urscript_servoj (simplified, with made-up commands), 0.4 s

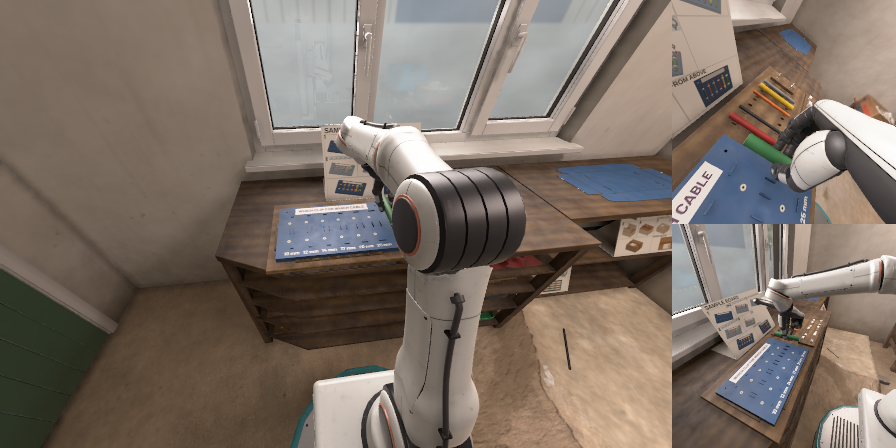R joints -3 14 90 -67 96 73, 615 -110 102, 1 -1 -100, 0 -100 1, 20, tips 21 46 176, 34 87 178, 9 87 178, -15 60 80, -31 60 72. Torso joints 284. Base. Head -7 42. Camera 25 146 578, 74 -9 -67, -12 -99 0
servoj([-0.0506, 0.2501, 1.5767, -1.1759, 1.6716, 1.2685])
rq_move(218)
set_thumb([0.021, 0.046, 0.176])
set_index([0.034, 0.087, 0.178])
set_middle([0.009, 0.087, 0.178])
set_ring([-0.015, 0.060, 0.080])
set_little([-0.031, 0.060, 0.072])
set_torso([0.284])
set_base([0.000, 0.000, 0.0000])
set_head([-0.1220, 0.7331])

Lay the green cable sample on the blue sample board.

servoj([-0.1210, 0.2277, 1.6479, -1.1671, 1.6824, 1.3410])
rq_move(246)
set_thumb([0.022, 0.058, 0.173])
set_index([0.033, 0.081, 0.176])
set_middle([0.008, 0.082, 0.175])
set_ring([-0.015, 0.060, 0.079])
set_little([-0.030, 0.059, 0.073])
set_base([0.000, 0.000, 0.0001])
set_head([-0.1219, 0.7320])
